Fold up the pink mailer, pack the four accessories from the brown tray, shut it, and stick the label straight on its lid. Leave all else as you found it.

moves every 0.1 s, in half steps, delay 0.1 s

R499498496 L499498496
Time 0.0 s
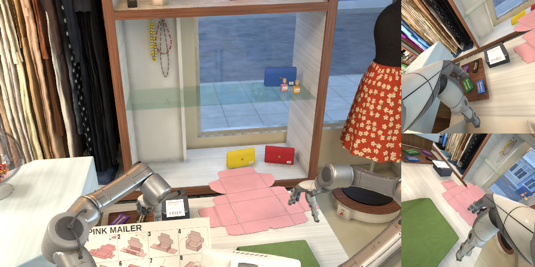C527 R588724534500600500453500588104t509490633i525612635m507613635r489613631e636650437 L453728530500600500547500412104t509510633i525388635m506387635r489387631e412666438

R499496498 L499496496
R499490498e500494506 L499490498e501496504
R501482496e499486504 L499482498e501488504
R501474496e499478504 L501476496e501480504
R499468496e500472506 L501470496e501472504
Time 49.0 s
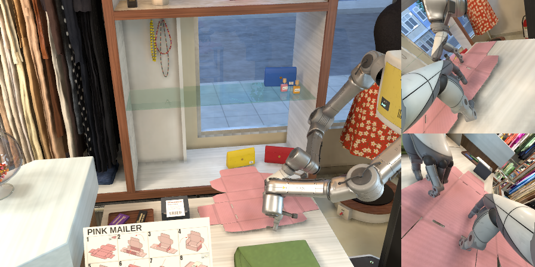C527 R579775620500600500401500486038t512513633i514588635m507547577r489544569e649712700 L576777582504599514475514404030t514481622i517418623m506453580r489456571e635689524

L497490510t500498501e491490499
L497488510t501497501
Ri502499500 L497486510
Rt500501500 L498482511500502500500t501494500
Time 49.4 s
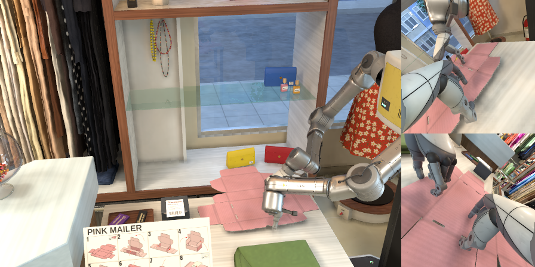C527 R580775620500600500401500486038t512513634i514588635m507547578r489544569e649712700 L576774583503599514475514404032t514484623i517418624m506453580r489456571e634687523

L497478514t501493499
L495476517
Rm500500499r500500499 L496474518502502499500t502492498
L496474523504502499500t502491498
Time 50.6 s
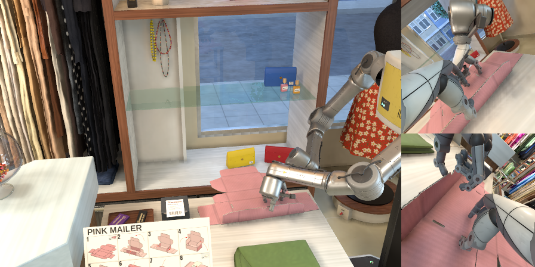C527 R579775620500600500401500486038t512513633i514588634m507547578r489544570e649712700 L572761597503598521487521403026t515477622i517418623m506453580r489456571e633685521

Ri502499501 Lt501496500
Rt500502501 L499500504502498499500t501497500
Rt500502500m500500499 Lt501498500
Rr500500499 L501500502t500499500
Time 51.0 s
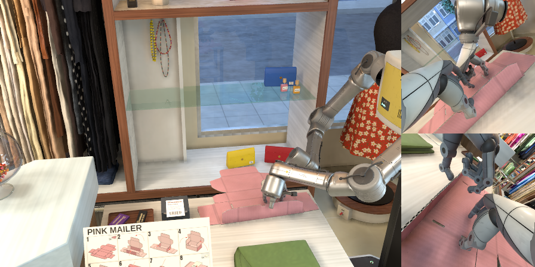C527 R579775620500600500401500486038t512513634i514587635m507547577r489544569e649711700 L572760600501597524495524403024t515476622i517418623m506453580r489456571e634686520

L499502503500498500500
L494506506503488501500t500500499
L487512511503476501500
Rt500501501r500500501 L483518512502470499500t500500499
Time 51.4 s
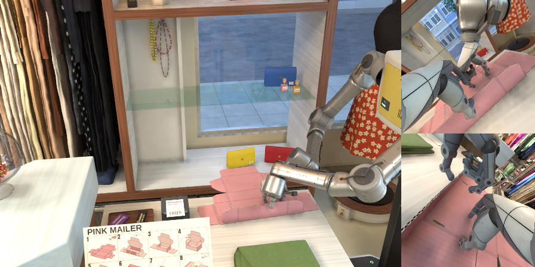C527 R580775620499600500401499486038t512513633i514588635m507547577r489544568e649712700 L571760601500597525499525403026t515478622i517418623m506453580r489456571e635687520

Rm500500501 L481516513503468501500t500499500
L479514514503468501500t500499501
L477514513503468501500e506508500
L475512513503468503500
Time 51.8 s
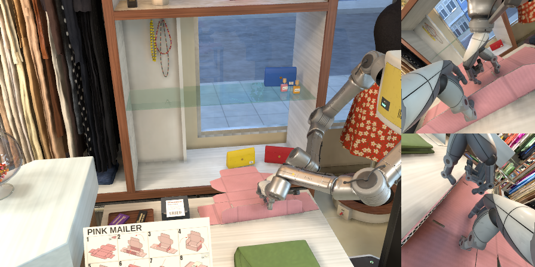C527 R580775620500600500401500486038t512513633i514588635m507547577r489544569e649712700 L567763603495597525522525406029t515480622i517418623m506453580r489456571e638689519

L472512512503468503500
L471514515505472502500
L472514517506474504500
L474516516504476505500t501496500
